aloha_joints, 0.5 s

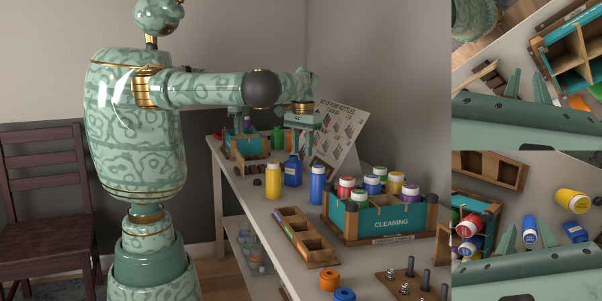R joints 99 44 -95 99 124 -105 59, 498 -216 991, -1 0 -100, -50 86 0, 40. L joints 85 68 -87 118 114 -102 38, 415 324 943, 0 1 -100, 69 72 1, 24. Torso joints 325. Base. Camera 79 -1315 1325, 16 95 -27, 98 -17 -4
[1.492, 1.195, -1.522, 2.054, 1.983, -1.786, 0.660, 0.22, 1.736, 0.763, -1.650, 1.735, 2.168, -1.835, 1.023, 0.37, 0.325, 0.000, 0.000, 0.000]

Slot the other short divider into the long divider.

[1.409, 0.944, -1.531, 2.188, 1.886, -1.819, 0.344, 0.22, 1.737, 0.762, -1.650, 1.737, 2.168, -1.835, 1.026, 0.37, 0.325, 0.000, 0.000, 0.000]
